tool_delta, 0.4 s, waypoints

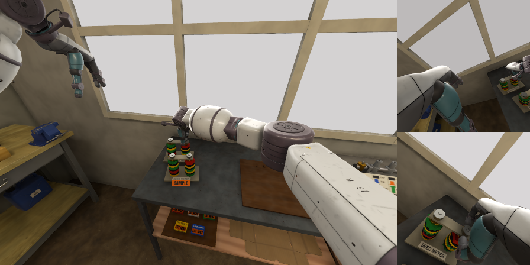R -92 516 749, 0 100 1, 5 -1 100, 19, tips 25 31 133, 25 88 136, 9 54 92. L -399 131 541, 0 100 0, 7 0 -100, 119, tips 22 14 152, 30 -130 154, 6 -130 154. Base. Camera 663, 0 52 86, 100 0 0

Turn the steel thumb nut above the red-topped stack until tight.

R476493501500500500499t499500500i500497500m500500499 L498499502500500500500
